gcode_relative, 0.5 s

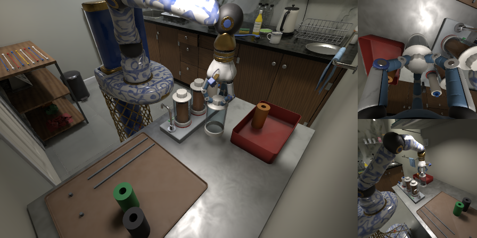R 560 2 215, 0 1 -100, -97 26 0, 34, tips 0 -24 145, 22 12 145, -22 13 146. Base. Camera 818 -453 582, -53 52 -67, 73 69 -4

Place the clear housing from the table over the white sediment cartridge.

G91 G1 X-12.8 Y74.2 Z68.7 A-0.1 B0.1 C15.3 S18.9
M100 (middle) 1.0 -0.5 -0.6
